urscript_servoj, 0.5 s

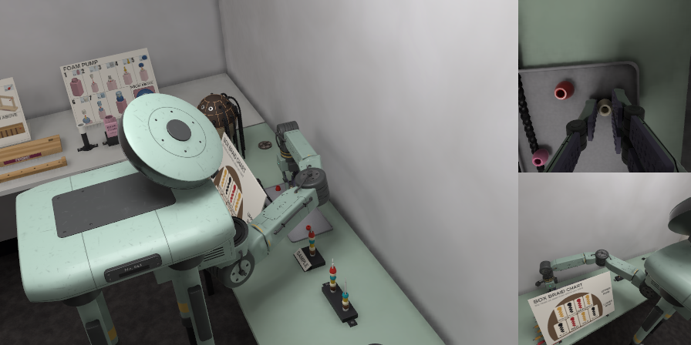R joints -19 96 -96 65 -82 84 -1, 631 515 805, 1 5 -100, 100 -9 0, 16. Torso joints 609. Base. Camera -27 -1117 2096, 26 78 -57, 93 -37 -9
servoj([-0.3283, 1.6786, -1.6738, 1.1364, -1.4299, 1.4719, -0.0205])
rq_move(220)
set_torso([0.609])
set_base([0.000, 0.000, 0.0000])

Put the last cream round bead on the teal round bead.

servoj([-0.2927, 1.7185, -1.6485, 1.1835, -1.4059, 1.5035, -0.0071])
rq_move(254)
